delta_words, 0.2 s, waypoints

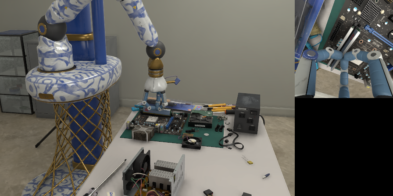R 29 463 1169, 0 100 6, -27 6 -96, 3, tips 0 -12 132, 6 5 132, -7 5 132. Camera 497, 0 33 94, 100 1 0

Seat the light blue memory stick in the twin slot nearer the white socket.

R left 1 down 3 away 2 ccw 1 close 3t500511493i488491489m511487490
